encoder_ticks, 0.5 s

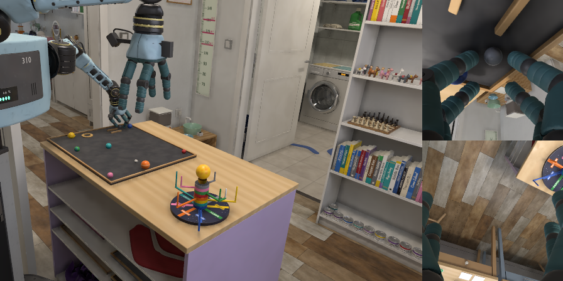R joints 127 4 -124 42 -44 100 121, 562 -95 1218, 0 0 -100, 0 100 0, 112, tips 19 -66 131, 19 66 131, -19 66 131, -19 -66 131. L joints 85 127 -133 70 -88 28 134, -25 783 811, -3 41 -91, -100 -7 0, 27, tips 18 22 131, 19 -21 131, -19 -22 131, -19 22 131. Torso joints 724. Base. Camera 889 -736 1400, -25 90 -35, 95 30 9
3498,2091,636,2531,1552,3184,3426,112,19,-66,131,19,66,131,-19,66,131,-19,-66,131,3011,3498,531,2843,1046,2361,3570,27,18,22,131,19,-21,131,-19,-22,131,-19,22,131,724,0,0,2048

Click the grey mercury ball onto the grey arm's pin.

3498,2088,637,2528,1552,3186,3427,112,19,-66,131,19,66,131,-19,66,131,-19,-66,131,3019,3495,524,2837,1049,2361,3567,0,18,12,129,19,-8,128,-19,-8,128,-19,8,128,724,0,0,2048
